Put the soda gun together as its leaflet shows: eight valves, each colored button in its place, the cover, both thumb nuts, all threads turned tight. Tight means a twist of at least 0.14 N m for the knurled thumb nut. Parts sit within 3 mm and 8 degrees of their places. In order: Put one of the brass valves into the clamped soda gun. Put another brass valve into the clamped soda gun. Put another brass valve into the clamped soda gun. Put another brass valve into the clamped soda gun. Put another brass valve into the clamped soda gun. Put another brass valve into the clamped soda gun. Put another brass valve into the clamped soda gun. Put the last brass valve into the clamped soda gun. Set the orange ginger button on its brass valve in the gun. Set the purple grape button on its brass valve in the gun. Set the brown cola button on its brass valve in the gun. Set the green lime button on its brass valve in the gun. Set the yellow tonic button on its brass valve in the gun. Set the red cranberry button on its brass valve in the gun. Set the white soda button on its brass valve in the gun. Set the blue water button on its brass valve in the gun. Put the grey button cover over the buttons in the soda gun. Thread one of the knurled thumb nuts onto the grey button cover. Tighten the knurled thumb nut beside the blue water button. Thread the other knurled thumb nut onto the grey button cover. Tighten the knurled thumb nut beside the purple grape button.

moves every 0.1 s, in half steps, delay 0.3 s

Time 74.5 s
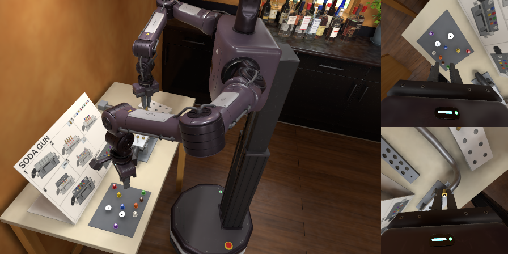C541 R465701516500600500585500553011e485605584 L460698404500600500447500585025e517598367

R497510440e482498435
R499524464e489514461
R499528486e494518478
R500524498
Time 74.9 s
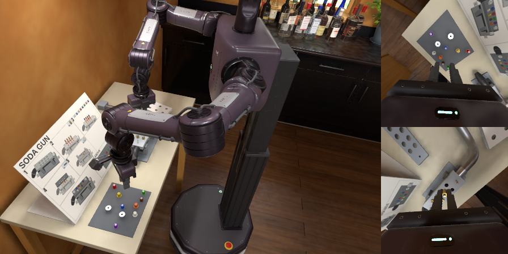C541 R464702494500600501585499553011e475604560 L460698403500600500447500585025e517598367

R502516504
R502502502
hold
hold
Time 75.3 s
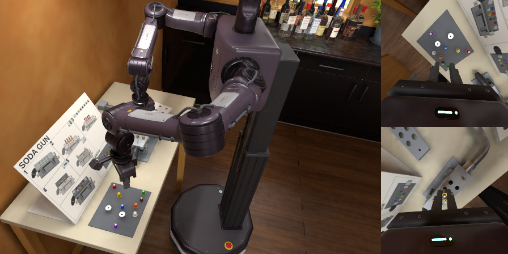C541 R463708492500600500585500553011e474607558 L460698404500600500447500585025e517598367

hold
hold
hold
hold
R502500504
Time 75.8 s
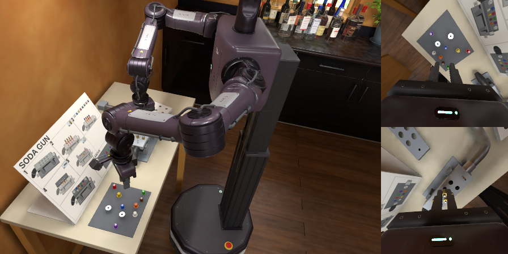C541 R463708492500600500585500553011e474607558 L460698404500600500447500585025e517598367

R503500506
hold
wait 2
R502506500
R502514500
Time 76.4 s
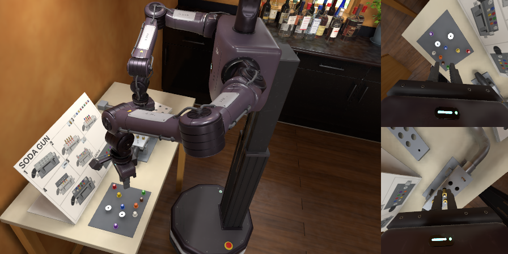C541 R463708492500600500585500553011e474607558 L460698404500600500447500585025e517598367

R502520500
R504522502
R502518502
R502512502
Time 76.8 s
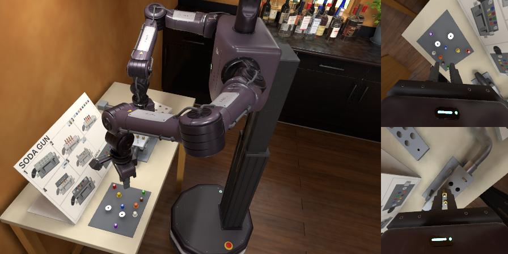C541 R463710492500600500585500553011e474608557 L460698404500600500447500585025e517598367

hold
hold
R502500502
hold
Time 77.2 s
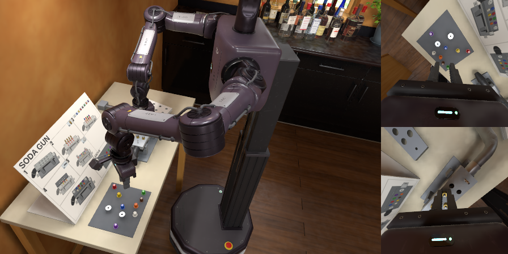C541 R463714492500600500585500553011e474611557 L460698404500600500447500585025e517598367

R502500502500500500510
R502500502500500500508
hold
hold
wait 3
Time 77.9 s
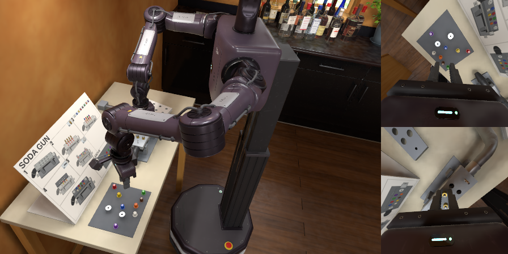C541 R463714492500600500585500553021e474611556 L460698404500600500447500585025e517598367

hold
R502478504
R501458508500500500505
R500456518
R501466534
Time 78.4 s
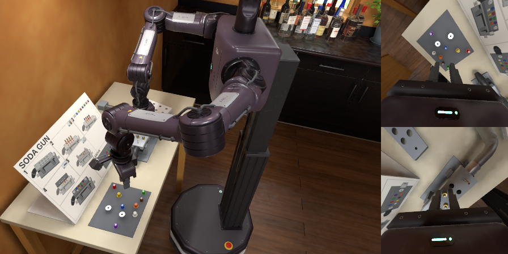C541 R463714492500600500585500553019e474611556 L461698404500600500447500585025e517598367

R495480563
R492494589e522486570
R491500603e531486580
R491500607e540490585
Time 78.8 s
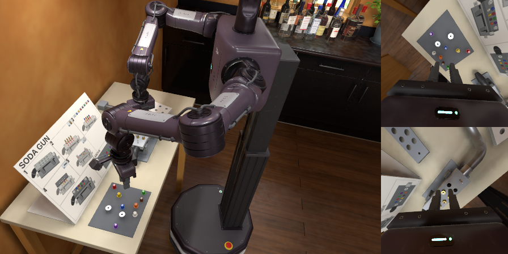C541 R463706495500600500585500553019e475606562 L461698403500600500447500585025e517598367

R493500607e543494577
R493498605
R491498605
R491500605
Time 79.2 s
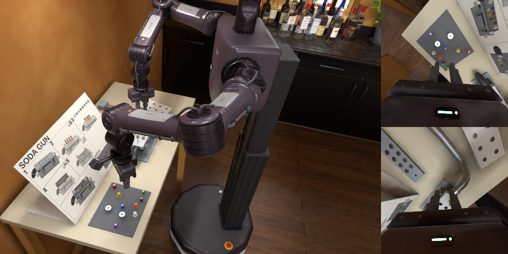C541 R461705517500600500585500553024e482603580 L460698404500600500447500585025e517598367

R491502605
R492506597e548498546
R495522579e533510529
R495542559e518528517
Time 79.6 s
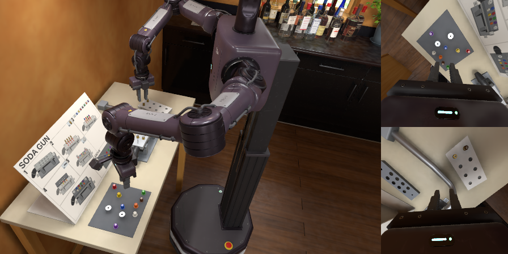C541 R458705543500600500585500553024e497603599 L461698404500600500447500585025e517598367

R497560538
R500568520
R501556508
R502534500
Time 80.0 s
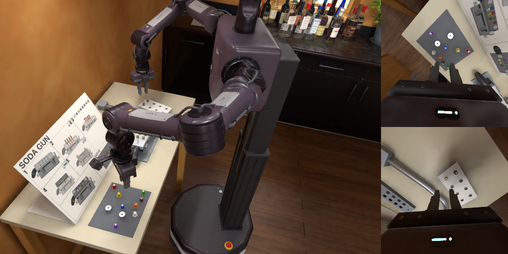C541 R456712559500600500585500553024e503607604 L461698404500600500447500585025e517598367

R504514498
hold
hold
hold
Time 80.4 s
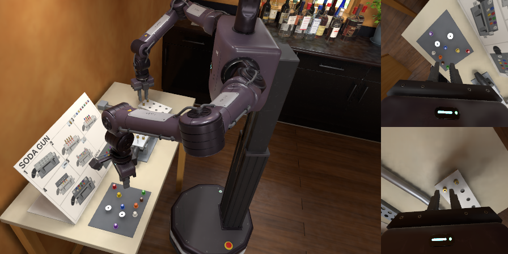C541 R456723560501600500585499553024e501611602 L460698404500600500447500585025e517598367

hold
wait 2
R502498498
hold
hold
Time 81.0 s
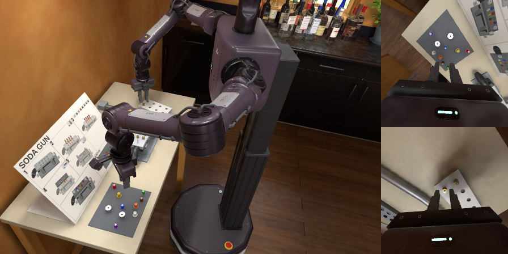C541 R456723561500600500585500553024e501611602 L460698404500600500447500585025e517598367

hold
R502514500
R504528502
R504526502
R502518500
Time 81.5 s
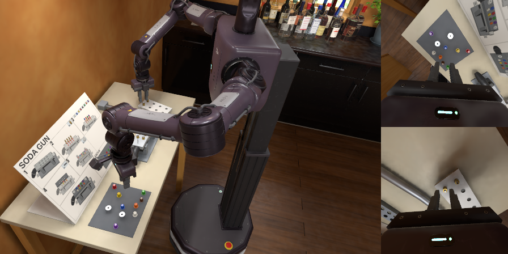C541 R456723560500600500585500553024e501611602 L460698404500600500447500585025e517598367

R500508500
hold
hold
R504498500500500500476
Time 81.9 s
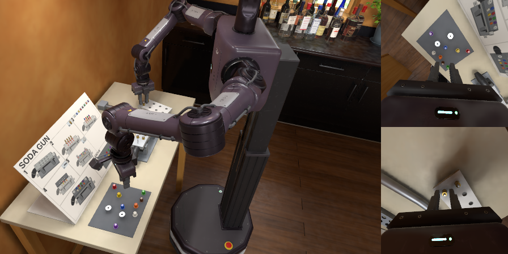C541 R456729560500600500585500553024e499614601 L460698404500600500447500585025e517598367

hold
hold
hold
hold
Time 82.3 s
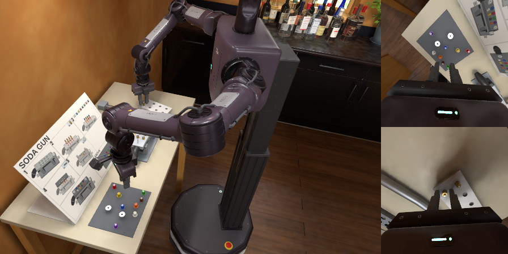C541 R456729560500600500585499553024e499614601 L461698404500600500447500585025e517598367

hold
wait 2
R502476500
R502450500
R502422498
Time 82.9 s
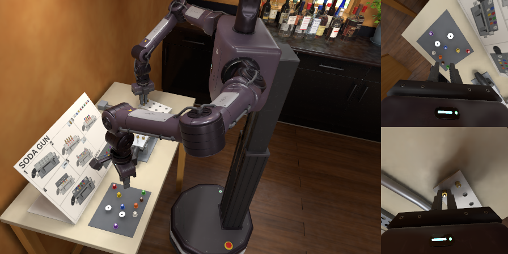C541 R456729560500600500585500553011e499614601 L460698404500600500447500585025e517598367

R505404492e517460515
R508408477500500500500e506464503
R511424461e496472496
R515452440e478484484
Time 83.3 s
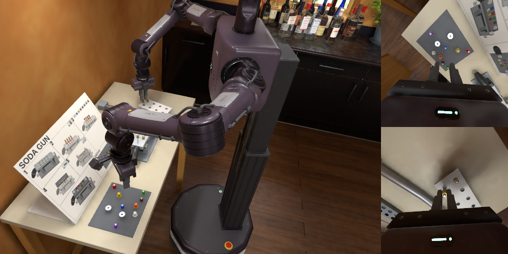C541 R456719560500600500585500553011e502610604 L460698404500600500447500585025e517598367

R517476422e459490467
R522490408e448498454
R525496397e443500447
R527500395e440502437
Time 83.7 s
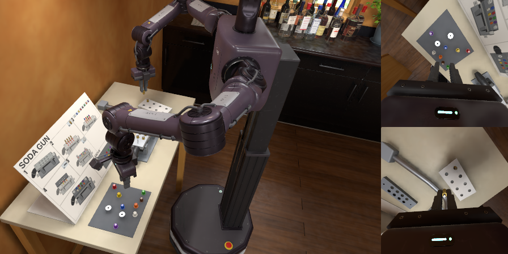C541 R458702552500600500585500553011e502604603 L461698404500600500447500585025e517598367

R527498395e442502431
R527500397e445508423
R527500399e451510422
R524498404e457506418
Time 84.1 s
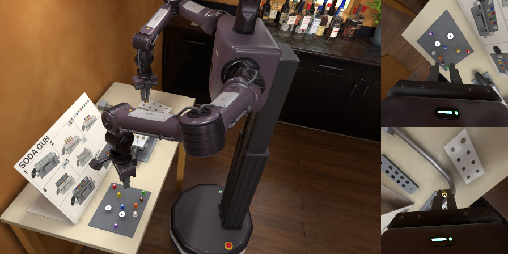C541 R464701527500600500585500553011e487603588 L460698404500600500447500585025e517598367

R522500412e465508421
R518512434e475512440
R513522461 Le492496505
R505526484
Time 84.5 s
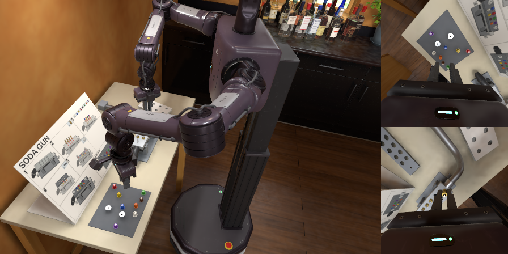C541 R469701507500600501585500553011e479605574 L460698404500600500447500585025e517598367

R504528500
R502514502
hold
hold
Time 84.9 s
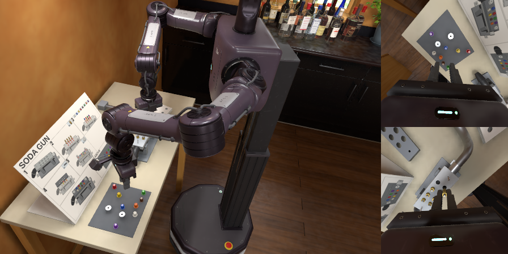C541 R471706496500600500585500553011e476609564 L461698403500600500447500585025e517598367

hold
hold
hold
hold
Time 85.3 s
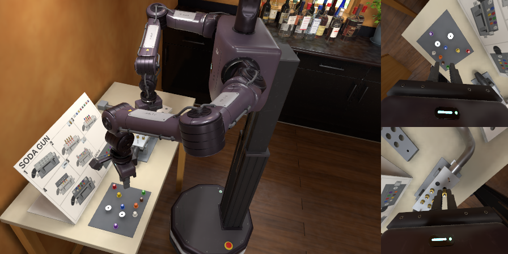C541 R471708496500600500585500553011e476610564 L460698404500600500447500585025e517598367

hold
R502498504
hold
R502500504
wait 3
R502506502
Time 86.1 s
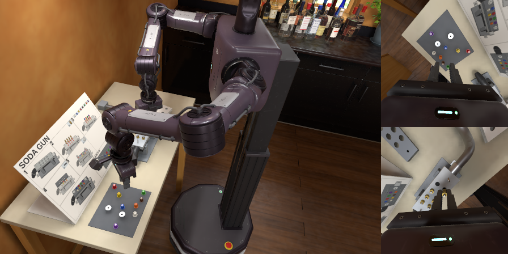C541 R471708497500600500585500553011e476610564 L460698404500600500447500585025e517598367

R502514500
R502520500
R502522500e497504490
R502518502e499504494
R502510502 Le494498503
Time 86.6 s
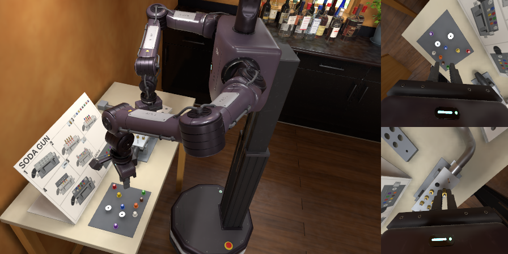C541 R471709497500600500585500553011e476611564 L461698404500600500447500585025e517598367

R502506502
hold
hold
hold
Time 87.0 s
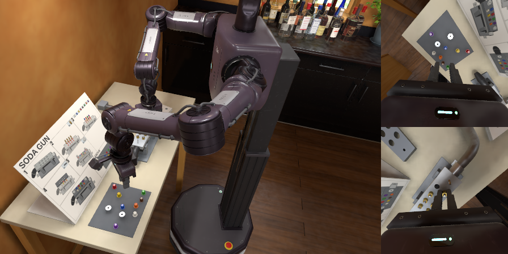C541 R471714496500600500585500553011e475613563 L461699404500600500447500585025e517598367

R502498504500500500510
R502498504500500500508
hold
hold
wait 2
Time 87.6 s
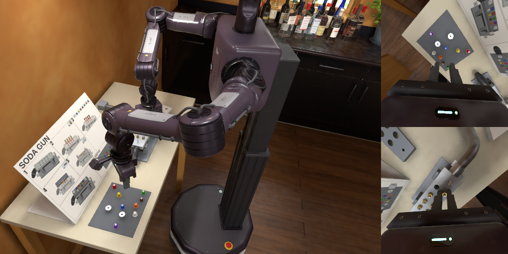C541 R471714496500600500585500553011e475613563 L460698404500600500447500585025e517598367

hold
hold
R502480502
R502462504498500500505e501474508
R501458514
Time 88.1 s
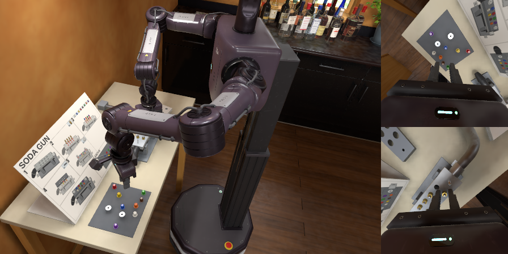C541 R471714496500600500585500553019e475613563 L460698404500600500447500585025e517598367

R499466530
R495480555
R491492577
R488498593
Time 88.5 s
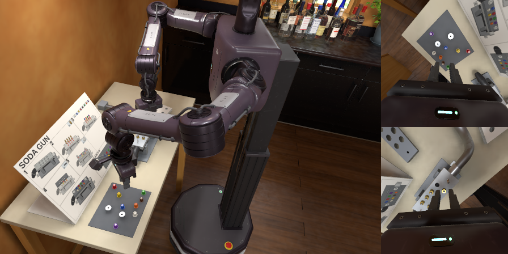C541 R471706499500600500585500553024e477608567 L461698403500600500447500585025e517598367

R489500601
R489500601e549490574
R489500599e550486566
R489500599e554494562
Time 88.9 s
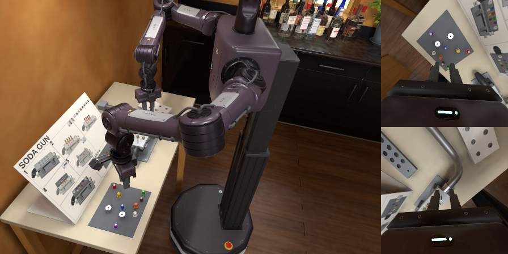C541 R468705516500600499585500553024e482606580 L460698404500600500447500585025e517598367

R487498602
R487500602
R487500600
R490504595
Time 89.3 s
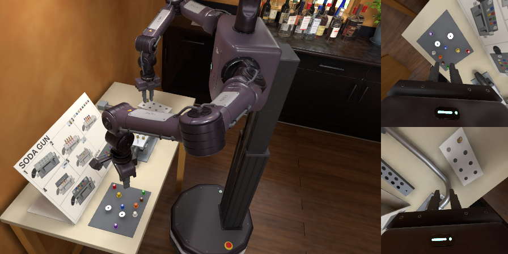C541 R465705538500600499585500553024e494604596 L461698404500600500447500585025e517598367

R491508585
R492526567
R494546549
R497560530
